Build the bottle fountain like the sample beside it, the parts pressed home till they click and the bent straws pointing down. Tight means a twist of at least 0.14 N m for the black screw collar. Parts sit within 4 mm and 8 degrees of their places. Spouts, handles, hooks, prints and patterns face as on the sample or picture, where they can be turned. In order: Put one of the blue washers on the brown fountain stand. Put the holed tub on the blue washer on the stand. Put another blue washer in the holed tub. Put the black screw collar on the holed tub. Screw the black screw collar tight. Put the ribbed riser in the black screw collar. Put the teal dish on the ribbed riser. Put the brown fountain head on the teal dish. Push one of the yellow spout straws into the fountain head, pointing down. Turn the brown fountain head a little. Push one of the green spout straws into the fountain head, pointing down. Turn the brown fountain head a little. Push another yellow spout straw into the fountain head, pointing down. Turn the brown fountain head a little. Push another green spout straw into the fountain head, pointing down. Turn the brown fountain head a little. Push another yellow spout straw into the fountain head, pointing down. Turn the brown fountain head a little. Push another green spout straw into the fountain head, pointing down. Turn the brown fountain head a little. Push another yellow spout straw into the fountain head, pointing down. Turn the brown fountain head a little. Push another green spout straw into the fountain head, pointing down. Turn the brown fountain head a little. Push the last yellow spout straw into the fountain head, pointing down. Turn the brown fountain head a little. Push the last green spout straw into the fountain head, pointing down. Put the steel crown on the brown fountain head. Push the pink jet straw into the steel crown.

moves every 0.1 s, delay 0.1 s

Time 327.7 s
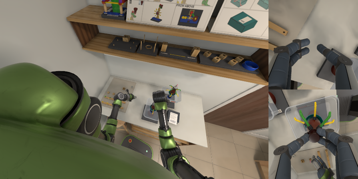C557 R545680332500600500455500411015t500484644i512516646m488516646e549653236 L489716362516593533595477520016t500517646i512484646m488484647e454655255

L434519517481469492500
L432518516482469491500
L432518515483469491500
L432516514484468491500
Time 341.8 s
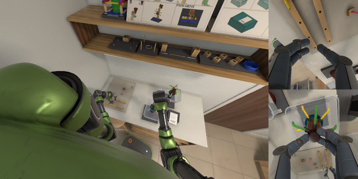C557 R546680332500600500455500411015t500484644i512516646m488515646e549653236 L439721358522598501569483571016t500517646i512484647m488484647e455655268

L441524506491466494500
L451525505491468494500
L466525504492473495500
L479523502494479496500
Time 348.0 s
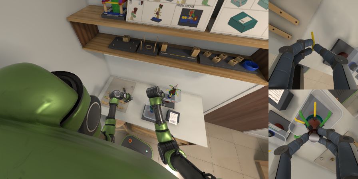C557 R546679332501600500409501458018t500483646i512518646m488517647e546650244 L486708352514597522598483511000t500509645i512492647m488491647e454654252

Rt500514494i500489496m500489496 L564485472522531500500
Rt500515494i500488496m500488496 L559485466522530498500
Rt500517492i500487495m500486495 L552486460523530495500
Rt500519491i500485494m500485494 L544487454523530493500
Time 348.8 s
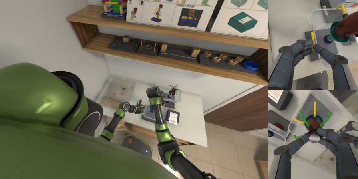C557 R546680332500600500409500458015t500485644i512516646m488516646e546650244 L519699328547574548580488441000t500509645i512492647m488491647e440649237

L511500464523523483500
L510501474523520481500
L510501487520515483500
L510500496516511486500
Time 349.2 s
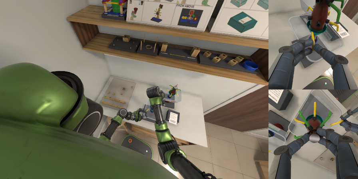C557 R546680332500600500409500458015t500485644i512516646m488516646e546650244 L524699317571551549560493420000t500509645i512492647m488491647e437646230

L510500502510507491500
L508500503505504495500
L505500502
R500500498501500500500 L503499501501501499500
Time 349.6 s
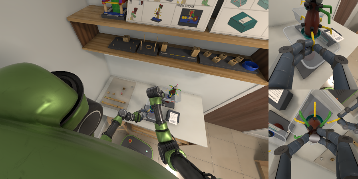C557 R546680332500600500409500458015t500485644i512516646m488516646e546650244 L527699317579537548553496415000t500509645i512492647m488491647e439647232

hold
hold
R501500499500500500500
hold
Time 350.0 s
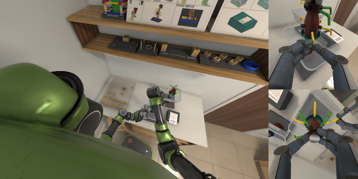C557 R546680332500600500409500458015t500485644i512516646m488516646e546650244 L527699318580537548553496415000t500509645i512492647m488491647e439648233

L500500499500501500500
L499500500499503500500
L499500501499504500500
L499500502499505500500
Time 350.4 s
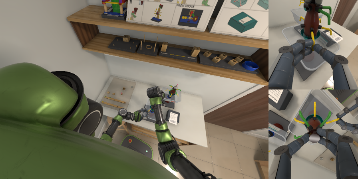C557 R546680332500600500409500458015t500485644i512516646m488516646e546650244 L527699318581537546551496414000t500509645i512492647m488491647e440648233

L500500503499505500500
L501499502
L502499502
L503499501
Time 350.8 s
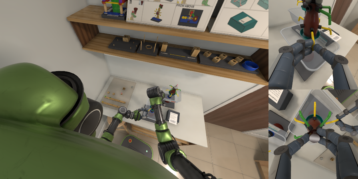C557 R546680332500600500409500458015t500485644i512516646m488516646e546650244 L527699319583537542547495412000t500509645i512492647m488491647e443649235

L504500501
L504500501
L504500501
L503499501
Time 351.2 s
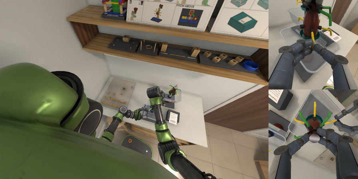C557 R546680332500600500409500458015t500485644i512516646m488516646e546650244 L528699320583537542547494412000t500509645i512492647m488491647e443649237

Lm500508497
hold
hold
L501499499
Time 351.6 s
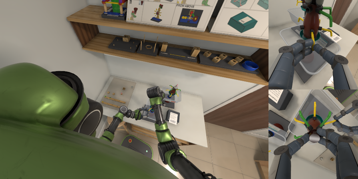C557 R546680332500600500409500458015t500485644i512516646m488516646e546650244 L529699320583537542547494412000t500509645i512492647m488492647e443650237

L502500500
L504500502
L505500503
Rt500519491m500482492 L505499502
L504499502
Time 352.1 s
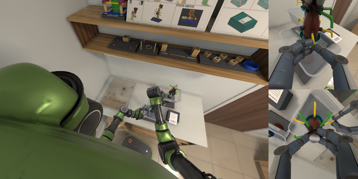C557 R546680332500600500409500458015t500485644i512516646m488516646e546650244 L530699321583537542547494412000t500509645i512492646m488492647e443650238

hold
hold
hold
L503499501t500488494i500510496m500511495
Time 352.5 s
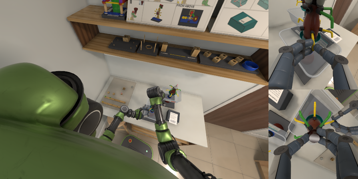C557 R546680332500600500409500458015t500484644i512516646m488516646e546650244 L530699321583538541547494412000t500509645i512492646m488492647e443650239

L504499502t500484492i500512494m500514493
hold
L505498503i500513495
Li500512495
hold
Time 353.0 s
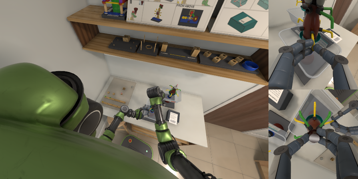C557 R546680332500600500409500458015t500484644i512516646m488516646e546650244 L531699321583538541547494412000t500508645i512492646m488492646e443650239

hold
L501499500
L499500498t500488495i500509497m500510496
L499500498t500496499i500503499m500504499
Lt500501500i500499500m500499500
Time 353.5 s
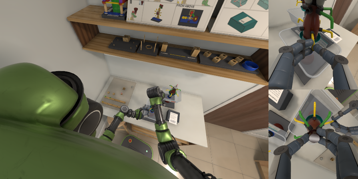C557 R546680332500600500409500458015t500484644i512516646m488516646e546650244 L530699321583537542547494412000t500508645i512492646m488492646e443650239

Lt500502500i500498500m500498500
Lt500503499i500497499m500497499
Lt500504500i500496500m500496500
Lt500506500i500494500m500494500
hold
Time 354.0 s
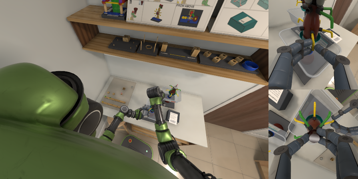C557 R546680332500600500409500458015t500484644i512516646m488516646e546650244 L530699321583537542547494412006t500512645i512489646m488489646e443650239

hold
R500500499
L499499498
L498499497
L495498496
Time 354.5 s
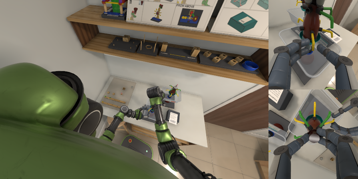C557 R546680332500600500409500458015t500484644i512516646m488516646e546650244 L530699321583537542547494412016t500517645i512484646m488484646e443650239

L491497494498499502500
R500500499500499500500 L488496493496498505500
R500500499500492500500 L486496495491496510500
R500500499500485500500 L486497501487494514500
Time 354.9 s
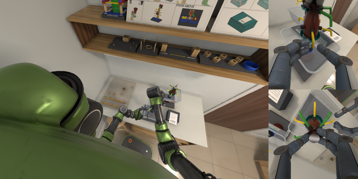C557 R546680332500600500409500458015t500484644i512516646m488516646e546650244 L528699319582540542548494412016t500517645i512484646m488484646e443649236

R500500499501479500500 L486500511482490518500
R500500499501476500500 L486504523479487519500
R500500499500475500500 L483509534476483519500
R500500500500475500500 L478513542475481517500
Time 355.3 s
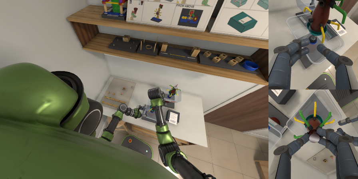C557 R546680332500600500419500441015t500484644i512516646m488516646e547651241 L523699322569560539557488419016t500517645i512484646m488484646e443649236

R500500500500475500500 L471517547475479514500
R500500499501475500500 L465519549475477511500
R500500499501475500500 L458520547476475508500
R500500499501476500500 L453520544477474506500
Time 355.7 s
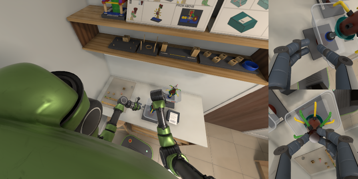C557 R546680332499600500438499421015t500484644i512516646m488516646e548652238 L514705337549581533576479438016t500517645i512484646m488484646e449653247

R500500499501482499500 L448520540478473504500
L445520536478472502500
Rt500519492m500482492 L442519532479471500500
R501500499500499500500 L439518528480470499500
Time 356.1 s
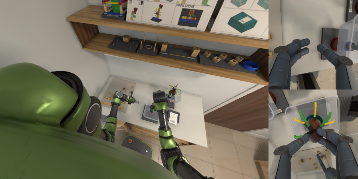C557 R545680332500600500457500410015t500484644i512516646m488516646e549653236 L497712350537590523591470470016t500517645i512484646m488484646e454655258

L437518525481470499500
L436517523482469499500
L436517521483468499500
L435516520484468499500
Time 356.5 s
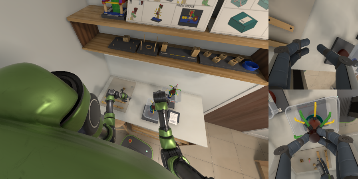C557 R546680332500600500457500410015t500484644i512516646m488516646e549653236 L477718359533594513594466509016t500517645i512484646m488484646e455655266

L435515519485468499500
L435514519486468499500
L435513520486468499500
L435512520487468499500
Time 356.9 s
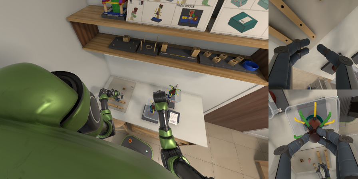C557 R546680332500600500457500410015t500484644i512516646m488516646e549653236 L456723366531595508583469547016t500517645i512484646m488484646e452655274

L435511521487468500500
L438510521486468500500
L445512520486468500500
L454513517486470499500
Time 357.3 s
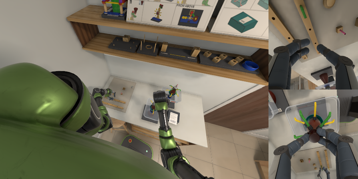C557 R546680332500600500457500410015t500484644i512516646m488516646e549653235 L435728373531595504559478577016t500517645i512484646m488484646e446653284

L468516512488475498500
L481516508491481498500
L492514504494488499500
L498510501
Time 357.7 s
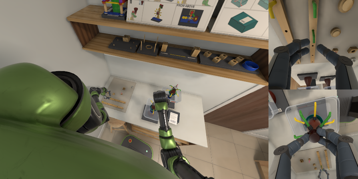C557 R546680332500600500457500410015t500484644i512516646m488516646e550653235 L423733378533595499533489594016t500517645i512484646m488484646e440650292

hold
L501502499
R500500499
hold
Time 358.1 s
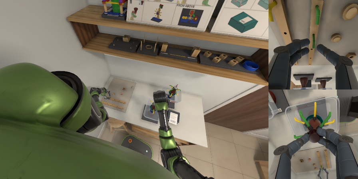C557 R546680332500600500457500410015t500484644i512516646m488516646e549653235 L422736378533594498528492596016t500517645i512484646m488484646e439650294

hold
L503503499500498500500
L505507499500497500500
L506508499
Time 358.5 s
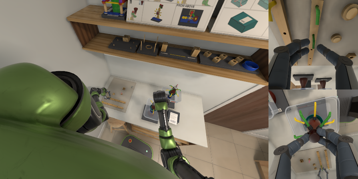C557 R546680332500600500457500410015t500484644i512516646m488516646e549653235 L422736378533594498527492596016t500517645i512484646m488484646e439650294

L504507499
hold
hold
L501499499500500500500
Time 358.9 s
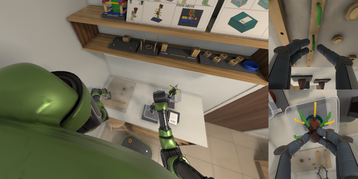C557 R546680332500600500457500410015t500484644i512516646m488516646e549653235 L424739378533594499526492596016t500517645i512484646m488484646e439650294

Lt500497500i500504500m500504500
Lt500496500m500505500
Li500505500
Lt500496500i500505500m500505500
Rt500518492m500481491 Lt500496500i500505500m500505500
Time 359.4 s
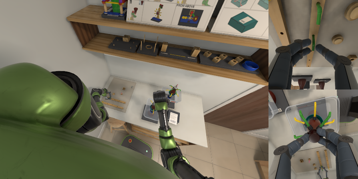C557 R546680332500600500457500410015t500484644i512516646m488516646e549653235 L424739378533594499526492596009t500514645i512487646m488488647e439650294

Lt500496500i500505500m500505500
Lt500496500i500505500m500505500
Lt500499499i500501499m500501499
Lt500496498i500503498m500503498
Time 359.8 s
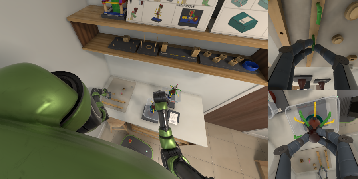C557 R546680332500600500457500410015t500484644i512516646m488516646e549653235 L424739378533594499526492596002t500511646i512492647m488492647e439650294

L500500499t500492496i500505497m500505497
Lm500506497
hold
Li500506498
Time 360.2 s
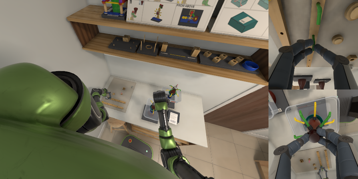C557 R546680332500600500457500410015t500484644i512516646m488516646e549653235 L424739378533594499526492596001t500510645i512492646m488492646e439650294

Lm500506498
hold
hold
R501499499t500509497i500491497m500490496 L501496499
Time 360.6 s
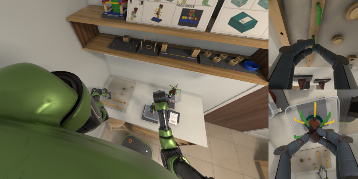C557 R546680332500600500457500410015t500484644i512516646m488516646e549653235 L424739378533594499526492596001t500510645i512492646m488492646e439650294

Rt500501500i500499500m500499500 L501493499
Rt500498500i500501500m500502500 L501488499
R501499498500501500500t500497500i500503500m500503500 L501485498
R501499498500507500500t500497500i500503500m500503500 L502483499
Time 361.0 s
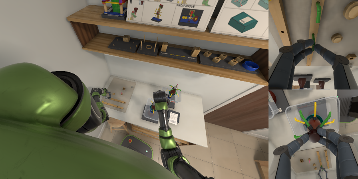C557 R546680332500600500457500410019t500482645i512518646m488518646e549653235 L424737378533594499526492596001t500510645i512492646m488492646e440650293

R500498498500515500500 L503482498501502500500
R500498498501521500500i500502500m500502500 L509476496502507501500
R500498499501523500500t500498500m500501500 L517469494505512503500
R501499498500524500500t500498500i500502500m500501500 L531465491507520505500
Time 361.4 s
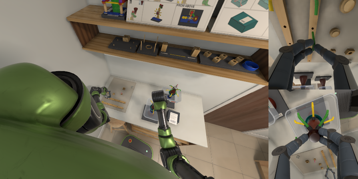C557 R546679332500600500443500418023t500480645i512520646m488520646e549652236 L425730378532595499529491595001t500510645i512492646m488492646e442651291

R501499498500525500500t500497500m500501500 L543465486509526506500
R501499498500525500500 L555468482510530507500
R501499498500525500500m500501500 L562473479511531508500
R500500498500525500500 L566477478512531508500
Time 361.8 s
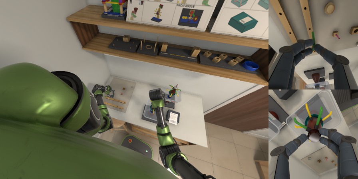C557 R546679332500600500423500436028t500477645i512522646m488521646e548651239 L439720374525597500556486582001t500510645i512492646m488492646e448654282

R500500498500523500500t500503501i500497501m500497501 L567480477512531509500
R500499499500517500500i500496501 L568481477513531509500
Rt500504500i500495500m500496500 L568482476513531509500
Rt500505500i500494500m500495500 L568482475514532508500
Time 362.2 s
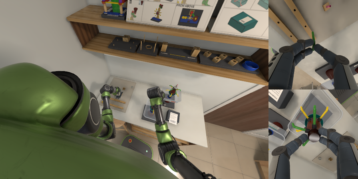C557 R546679332500600500410500456023t500479646i512520647m488519647e546650243 L460713367515599507582484555001t500510645i512492646m488492646e454655270

Rt500505500i500494500m500495500 L568483474515532507500
Rt500505500i500499500m500495500 L567483472517532506500
Rt500504498i500495498m500497498 L566483471518531505500
R501501499t500512494i500489495m500490496 L564482468519531503500
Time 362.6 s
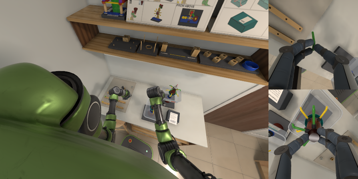C557 R546679332500600500409500458018t500483646i512517648m488517647e546650244 L482708360510598520597486520000t500510645i512492646m488492646e455655260

R500502498t500520490i500482492m500484493 L561481465520531502500
Rt500522490i500481492m500482493 L557481461521531499500
L553480458522531497500
Rt500520490 L548480454522531495500
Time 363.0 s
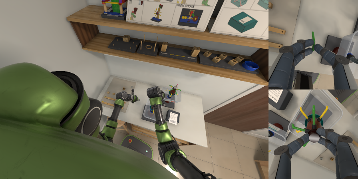C557 R546680332500600500409500458015t500484644i512516646m488516646e546650244 L502702349518591536598488483000t500510645i512492646m488492646e450654250

L543479452522530493500
R501500499 L537479449522529490500
L531478449522528488500
L525479451522527486500
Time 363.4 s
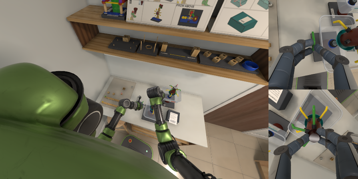C557 R546680332499600500409499458014t500485644i512516646m488516646e546650244 L516695334539579548585490449000t500510645i512492646m488492646e442650240

L520481456522526484500
L517484464522524483500
L515488474522521482500
L514492486519517484500
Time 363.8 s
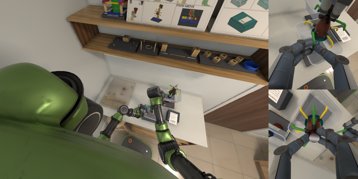C557 R546680332499600500409499458014t500485644i512516646m488516646e546650244 L524688321565557551565493425000t500510645i512492646m488492646e436646231

L513495495515513487500
L511497501509508491500
L509499503505504495500
L506499502502502498500
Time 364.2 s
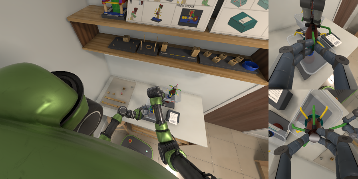C557 R546680332499600500409499458014t500485644i512516646m488516646e546650244 L528686319578539548554497416000t500510645i512492646m488492646e437646231

hold
hold
hold
L502500500498500498500
L504500501496500497500
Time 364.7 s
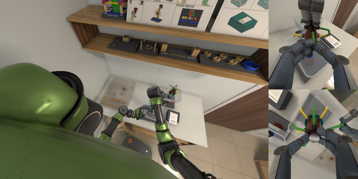C557 R546680332499600500409499458014t500485644i512516646m488516646e546650244 L529686319579538548553497415000t500510645i512492646m488492646e438647232

L505500502496500497500
L505500502
L505500502
L504500502
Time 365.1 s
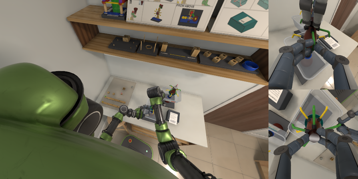C557 R546680332499600500409499458014t500485644i512516646m488516646e546650244 L530687320580538546552493415000t500510645i512492646m488492646e439648234

hold
hold
L501499499
Rt500519491m500482492
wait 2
